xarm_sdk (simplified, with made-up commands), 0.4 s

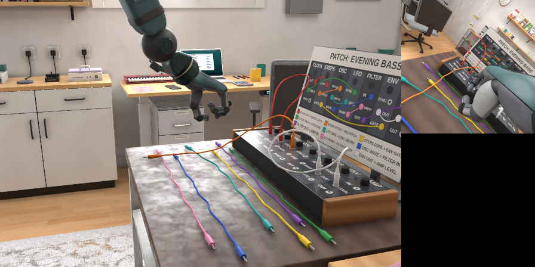R 610 -104 945, 13 1 -99, 96 -27 12, 5, tips 18 32 106, 18 62 108, 6 43 74. Camera -10 -821 1188, 61 75 -28, 78 -63 -1
arm.set_servo_cartesian([609.6, -104.4, 944.7, 173.0, -2.8, 74.6])
arm.set_gripper_position(48)
arm.move_thumb(18.2, 32.3, 106.2)
arm.move_index(18.1, 61.9, 107.9)
arm.move_middle(6.0, 43.5, 73.7)

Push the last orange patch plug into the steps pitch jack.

arm.set_servo_cartesian([580.7, -58.2, 922.7, 178.8, 5.5, 89.5])
arm.set_gripper_position(46)
arm.move_thumb(18.6, 32.3, 106.1)
arm.move_index(18.1, 62.3, 107.8)
arm.move_middle(5.7, 43.9, 73.7)
